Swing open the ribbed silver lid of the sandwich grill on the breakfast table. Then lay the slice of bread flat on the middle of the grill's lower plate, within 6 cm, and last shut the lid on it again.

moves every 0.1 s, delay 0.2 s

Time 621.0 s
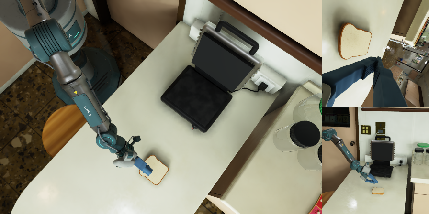C574 R495765253561562451548421462000e417665349

hold
hold
R500498504
R501498505
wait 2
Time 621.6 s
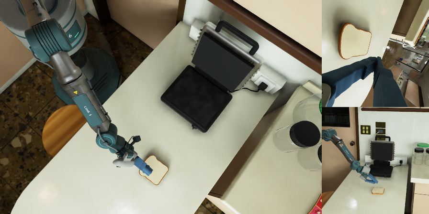C574 R495764254561562450548421462000e418664349

hold
R501505502
R504512503
R509524503
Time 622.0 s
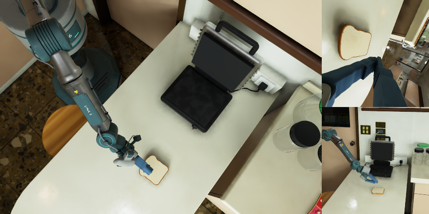C574 R496765254561562450548421462000e418665349

R512532503
R512538503
R511534503
R506525502
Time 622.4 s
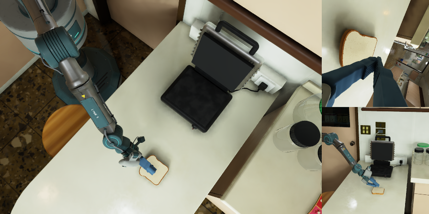C574 R501779254561562451548421461000e421679349

R501514502
R497505504
R493501507
R489499509
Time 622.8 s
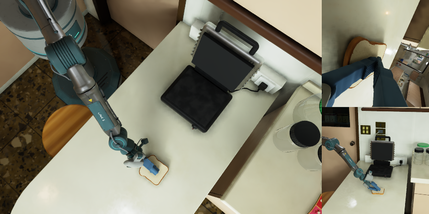C574 R502787255561562451548421462000e422688349

R486499512
R482499516
R478499520
R472498524
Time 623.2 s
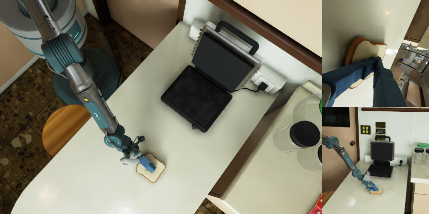C574 R497787259561561450548421462000e420681349

R468499528
R465499530
R464499530
R463499531
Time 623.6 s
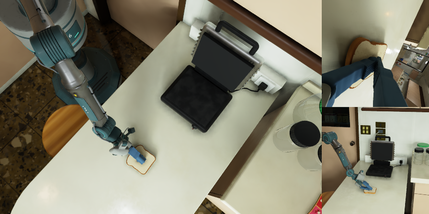C574 R483787269561561450548421462000e416669348

R463499531
R464499530
R464498530
R464498530
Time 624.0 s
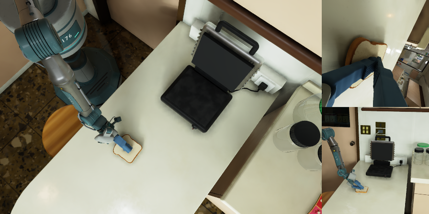C574 R467787282561561450548421462000e411660347

R464499530
R464499530
R464499530
R464499530
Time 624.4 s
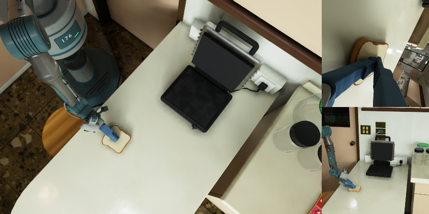C574 R451787294561562450548421462000e403655345

R464499529
R464499529500500499500
R466499528
R474499522
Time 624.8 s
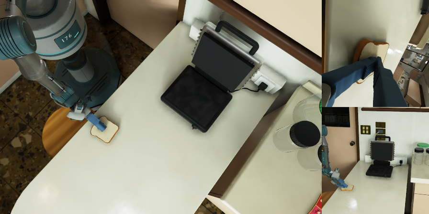C574 R435787306561561450548421462000e394653342

R484498515
R493493508
R496488504
R490487508500500499500
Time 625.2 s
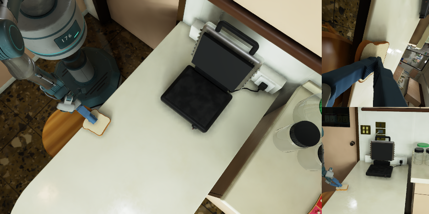C574 R427786313561561450548421462000e387653341

R481490516
R472494524498500498500
R468498528497500496500
R474501523495500493500
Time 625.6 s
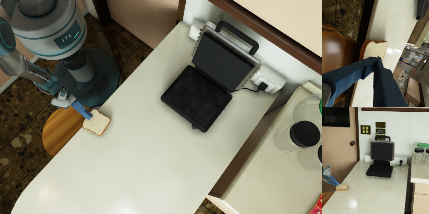C574 R419782319562560449547420462000e380650340

R485502513492499490540
R496504505490499488540
R501504501489500487540
R501502500491500489528
